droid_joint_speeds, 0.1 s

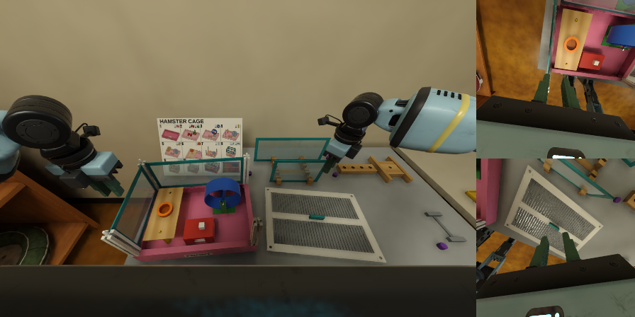R joints 111 53 -107 100 95 -81 3, 467 -308 1036, 1 -1 -100, 67 -74 1, 28. L joints 105 73 -89 128 95 -94 55, 338 329 1083, 0 0 -100, 0 -100 0, 24. Torso joints 509. Base. Head 0 45. Camera 106 0 1437, 71 0 -71, 0 -100 0

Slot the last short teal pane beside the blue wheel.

[-0.19, -0.31, 0.07, -0.57, 0.01, 0.08, -0.95, 0.75, 0.00, -0.01, 0.00, 0.00, 0.00, 0.00, 0.01, 0.79, 0.000, 0.000, 0.000, 0.00, 0.00, 0.00]
